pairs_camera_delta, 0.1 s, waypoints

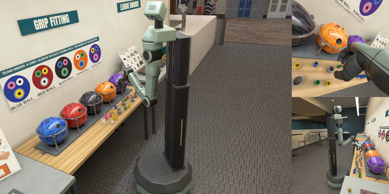R -229 -68 2077, 4 88 48, -56 -37 74, 39, tips 20 27 148, 31 84 150, 8 85 150, -13 48 79. Base. Camera 1100, -4 -88 -48

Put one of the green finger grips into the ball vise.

position x=+2 y=+10 z=+1 rotation rx=+0.1 ry=+0.0 rz=+0.1 grip=-3 thumb thumb_x=+0 thumb_y=+3 thumb_z=+0 index index_x=+0 index_y=-1 index_z=-1 middle middle_x=+0 middle_y=-1 middle_z=+0 ring ring_x=+0 ring_y=+0 ring_z=+0 | base forward=+0 left=+0 turn_left=-0.1
